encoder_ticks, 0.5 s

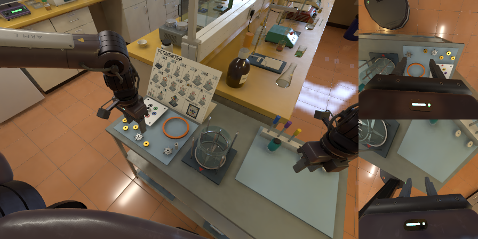R joints 120 59 -124 115 -76 10 122, 429 -281 271, 0 0 -100, 36 -93 0, 34. L joints 127 56 -133 116 -71 12 124, 428 275 274, 0 0 -100, 36 93 0, 61. Torso joints 825. Base. Camera 127 19 750, 60 19 -78, 29 -96 0
3410,2715,633,3357,1183,2158,3438,34,3490,2684,531,3369,1242,2190,3458,61,825,0,0,2048

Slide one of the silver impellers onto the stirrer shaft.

3410,2718,633,3357,1183,2157,3436,34,3490,2683,532,3370,1242,2191,3460,61,825,27,88,1874
